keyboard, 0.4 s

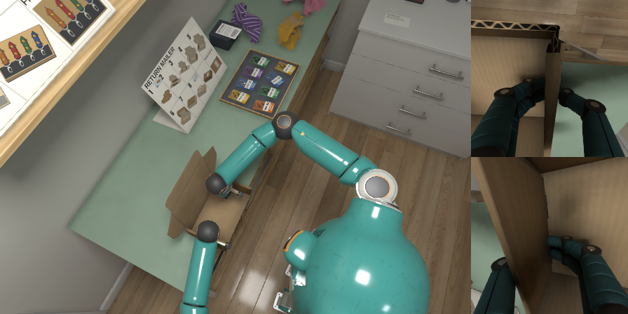R -88 1168 432, 12 95 30, -42 32 -85, 4, tips 0 -16 145, 12 4 141, -12 5 141. L -162 1161 209, -12 99 5, -42 0 -91, 4, tips 0 11 143, 12 -10 143, -12 -10 144. Base. Camera 2032, -5 90 44, 100 5 0

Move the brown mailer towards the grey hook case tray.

R> a2 r1 w54 e1 x4 L> a2 r1 w55 x4
